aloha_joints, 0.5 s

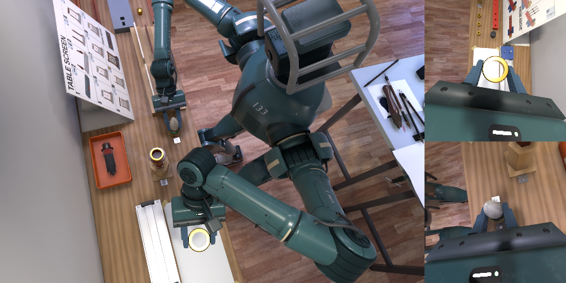R joints 108 52 -123 129 -75 33 -27, 338 -71 58, -1 62 -78, 100 0 -1, 31. L joints 157 45 -133 115 -76 109 127, 378 338 305, 11 60 -79, 99 -17 1, 51. Torso joints 303. Base. Camera 423 352 986, -20 -32 -92, -95 30 10
[2.734, 0.778, -2.318, 2.008, -1.335, 1.897, 2.222, 0.46, 1.880, 0.915, -2.139, 2.260, -1.307, 0.580, -0.477, 0.28, 0.303, 0.000, 0.000, 0.000]

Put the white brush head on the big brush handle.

[2.734, 0.778, -2.318, 2.008, -1.335, 1.898, 2.222, 0.37, 1.951, 0.932, -2.055, 2.270, -1.201, 0.672, -0.472, 0.00, 0.303, 0.000, 0.000, 0.000]
